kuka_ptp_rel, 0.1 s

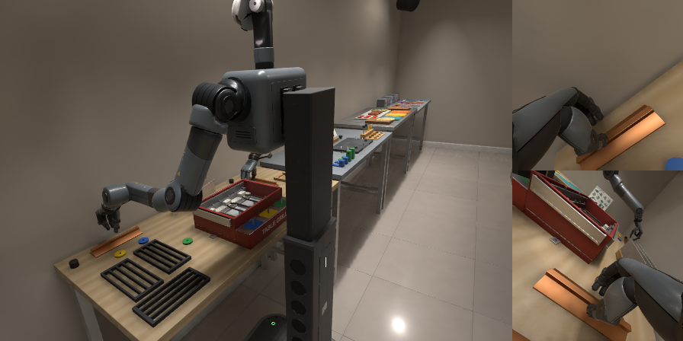R joints 12 44 -13 63 91 -83 -105, 443 -395 42, 0 10 -99, 1 99 10, 25, tips 17 26 124, 25 68 124, 6 68 124, -13 41 67. L joints 10 20 -9 77 16 -42 8, 621 324 76, 10 0 -100, -99 3 -10, 25, tips 16 -26 123, 25 -68 125, 6 -68 124, -13 -40 67. Torso joints 875. Base. Camera -480 817 656, 55 -76 -33, -82 -57 -6

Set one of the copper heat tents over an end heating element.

R: PTP_REL {A1 0.54, A2 -0.52, A3 -0.25, A4 -1.46, A5 -0.21, A6 0.22, A7 -0.87}
R: GRIP(16.5)
R: SET_thumb({thumb_x 0.0, thumb_y 1.0, thumb_z 0.0})
R: SET_index({index_x 0.0, index_y -1.1, index_z 0.0})
R: SET_middle({middle_x 0.0, middle_y -1.0, middle_z 0.0})
L: PTP_REL {A1 -0.03, A2 0.00, A3 0.01, A4 0.05, A5 0.00, A6 -0.01, A7 0.00}
L: GRIP(24.8)
